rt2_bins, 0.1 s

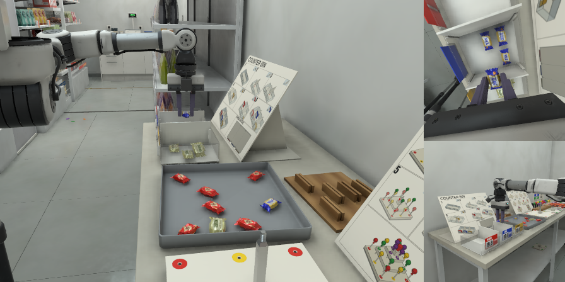R 676 245 964, -1 0 -100, 94 -34 -1, 27. Base. Camera 274 -707 1247, 44 83 -35, 89 -46 2

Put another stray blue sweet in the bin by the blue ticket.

0 128 129 118 128 128 128 199 128 128 128
